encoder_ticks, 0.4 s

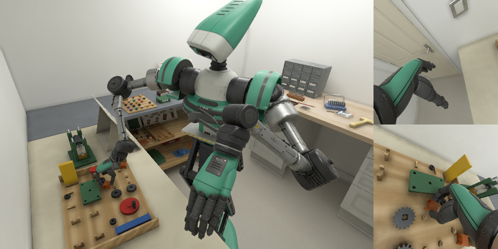R joints 58 69 -99 114 24 -77 123, 375 -351 896, 0 0 -100, 57 -82 0, 23, tips 15 28 124, 24 66 125, 6 66 125, -10 40 60, -21 39 55. L joints 52 45 -27 114 48 -102 36, 495 226 1234, 0 0 -100, -100 0 0, 96, tips 15 12 123, 21 -106 124, 4 -106 125, -13 -107 122, -28 -104 102. Torso joints 416. Base. Camera 796 372 1631, -73 -48 -48, -56 83 2
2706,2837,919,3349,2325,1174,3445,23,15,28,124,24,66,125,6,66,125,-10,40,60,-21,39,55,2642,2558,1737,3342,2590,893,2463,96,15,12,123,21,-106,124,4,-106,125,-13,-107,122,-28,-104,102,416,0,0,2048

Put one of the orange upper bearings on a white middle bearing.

2732,2876,948,3404,2360,1139,3409,8,19,60,110,22,48,119,5,50,118,-10,41,57,-21,40,53,2642,2557,1736,3341,2589,893,2462,96,15,12,123,21,-106,124,4,-106,125,-13,-107,122,-28,-104,102,416,0,0,2048
